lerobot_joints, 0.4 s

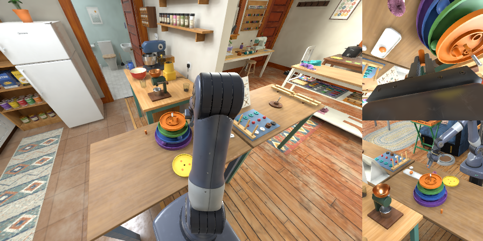R joints 30 27 95 2 33 -4, 498 -252 209, 38 -21 -90, 47 88 0, 14. Torso joints 516. Base. Head -30 42. Camera 13 112 749, 65 -37 -67, -49 -87 0
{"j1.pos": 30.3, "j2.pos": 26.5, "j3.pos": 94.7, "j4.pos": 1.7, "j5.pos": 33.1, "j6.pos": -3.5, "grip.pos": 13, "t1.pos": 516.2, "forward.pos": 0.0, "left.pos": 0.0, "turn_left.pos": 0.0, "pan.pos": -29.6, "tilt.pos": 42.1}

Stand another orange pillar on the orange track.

{"j1.pos": 13.4, "j2.pos": 28.2, "j3.pos": 89.9, "j4.pos": -18.1, "j5.pos": 37.5, "j6.pos": 36.2, "grip.pos": 0, "t1.pos": 516.2, "forward.pos": 0.0, "left.pos": 0.0, "turn_left.pos": 0.0, "pan.pos": -29.6, "tilt.pos": 42.1}
